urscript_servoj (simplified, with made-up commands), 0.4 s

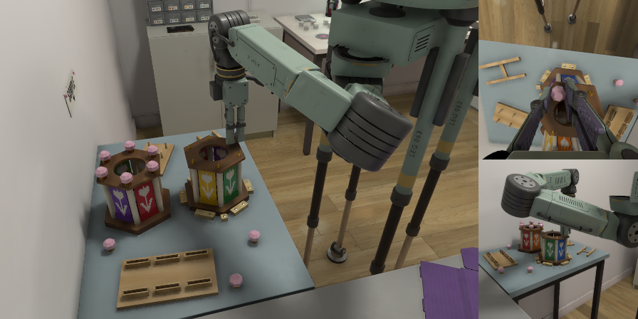R joints -40 103 64 134 61 99 101, 486 -154 160, -1 0 -100, 35 94 0, 24. Torso joints 617. Base. Camera 958 420 617, -53 -61 -59, -76 66 -1
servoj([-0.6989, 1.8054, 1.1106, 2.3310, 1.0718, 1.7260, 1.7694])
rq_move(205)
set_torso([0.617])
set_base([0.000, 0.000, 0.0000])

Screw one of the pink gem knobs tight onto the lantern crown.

servoj([-0.6792, 1.7631, 1.0957, 2.3302, 1.0861, 1.7656, 2.4565])
rq_move(183)
set_base([0.000, 0.000, 0.0001])
